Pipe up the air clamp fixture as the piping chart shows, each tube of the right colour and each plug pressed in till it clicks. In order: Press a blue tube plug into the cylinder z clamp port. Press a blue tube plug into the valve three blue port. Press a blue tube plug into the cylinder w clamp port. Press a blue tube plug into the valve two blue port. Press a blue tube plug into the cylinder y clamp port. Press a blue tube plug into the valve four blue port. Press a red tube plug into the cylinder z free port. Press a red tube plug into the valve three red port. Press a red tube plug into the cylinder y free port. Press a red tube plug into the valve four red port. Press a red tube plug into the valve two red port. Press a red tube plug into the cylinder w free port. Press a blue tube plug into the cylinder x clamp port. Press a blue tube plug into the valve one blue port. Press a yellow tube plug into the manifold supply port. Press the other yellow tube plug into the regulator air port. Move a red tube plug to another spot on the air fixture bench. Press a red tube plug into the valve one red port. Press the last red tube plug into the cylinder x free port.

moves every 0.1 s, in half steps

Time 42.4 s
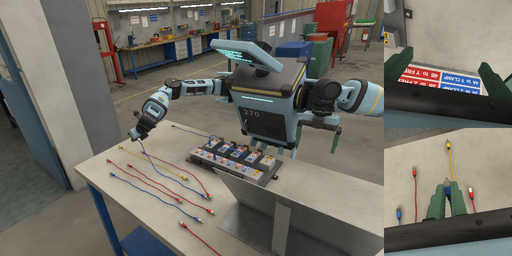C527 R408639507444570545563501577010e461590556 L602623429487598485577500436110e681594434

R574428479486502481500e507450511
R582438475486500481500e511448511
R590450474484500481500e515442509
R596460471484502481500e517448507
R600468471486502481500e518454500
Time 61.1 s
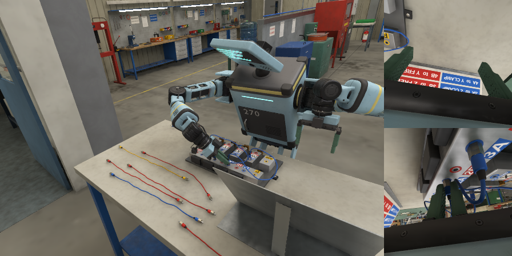C527 R526655461569572488518500598010e467599540 L602623429487598485577500436110e682594434

R500498500500500500500
R500496500
hold
hold
hold
R500498500500500500513
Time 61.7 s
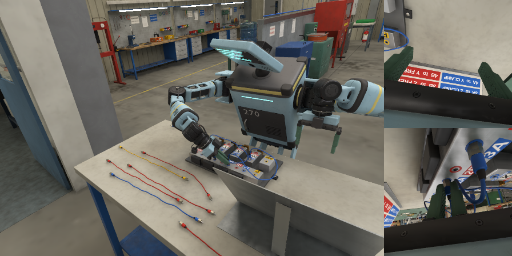C527 R526655461568572488518499598013e467599540 L602623429487598485577500436110e682594434

R500500500
hold
hold
hold
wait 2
R486486503
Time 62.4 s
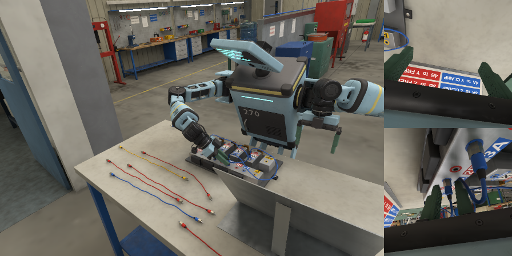C527 R526655461568572488518499598023e467599540 L602623429487598485577500436110e682594434

R472472504
R459456508
R451448508
R439438511
R433432514
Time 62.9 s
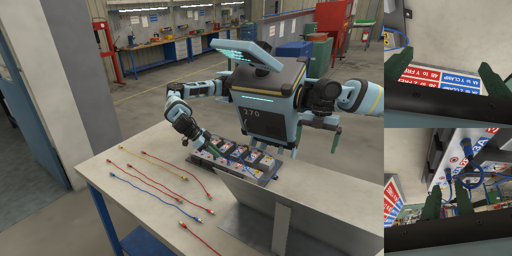C527 R514643463568572488518500598023e465594545 L602623429487598485577500436110e682594434

R431428514
R435432512
R445442509
R455448508
R468460507
